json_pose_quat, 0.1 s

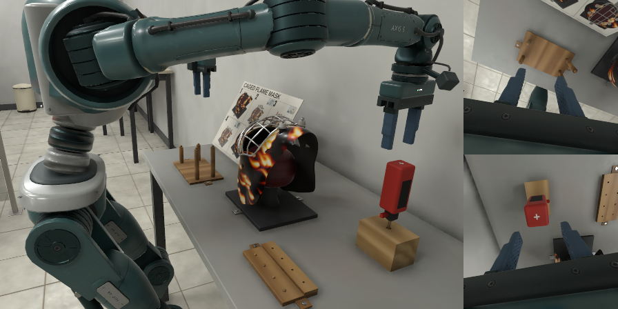R 607 -316 273, 1 -1 -100, -98 -21 -1, 60. L 345 300 271, 1 0 -100, 30 -95 0, 46. Base. Camera 66 -847 489, 30 89 -35, 95 -32 2
{"right": {"position": [0.607, -0.316, 0.273], "rotation": [0.002, 0.779, -0.627, 0.007], "gripper": 0.060}, "left": {"position": [0.345, 0.300, 0.271], "rotation": [0.001, 0.988, 0.153, 0.004], "gripper": 0.046}, "base": [0.000, 0.000, 0.000]}

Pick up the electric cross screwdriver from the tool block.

{"right": {"position": [0.614, -0.327, 0.264], "rotation": [0.002, 0.748, -0.663, 0.007]}}
